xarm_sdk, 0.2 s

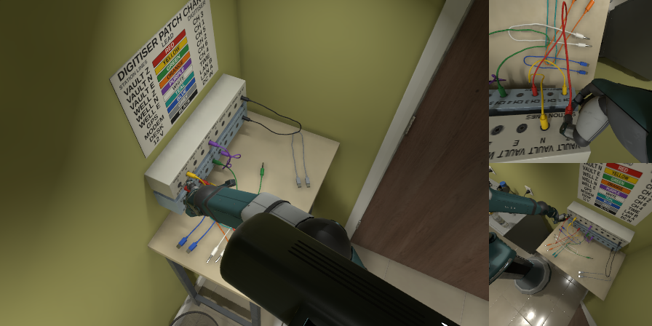R 283 630 1086, 55 78 -30, -43 -5 -90, 3, tips 18 33 107, 18 57 109, 7 45 63. Base. Camera -107 192 2004, 49 29 -82, 46 -89 -4
arm.set_servo_cartesian([282.6, 629.6, 1086.5, -108.6, 17.7, -40.8])
arm.set_gripper_position(23)
arm.move_thumb(17.5, 33.1, 107.0)
arm.move_index(18.4, 56.8, 109.0)
arm.move_middle(6.6, 44.6, 62.9)
base.move(0.0, 0.0, 0.0)

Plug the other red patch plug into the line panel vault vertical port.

arm.set_servo_cartesian([283.6, 643.5, 1085.5, -107.7, 16.6, -38.6])
arm.set_gripper_position(0)
arm.move_thumb(18.4, 50.8, 96.3)
arm.move_index(22.3, 38.9, 96.6)
arm.move_middle(6.6, 44.7, 62.9)
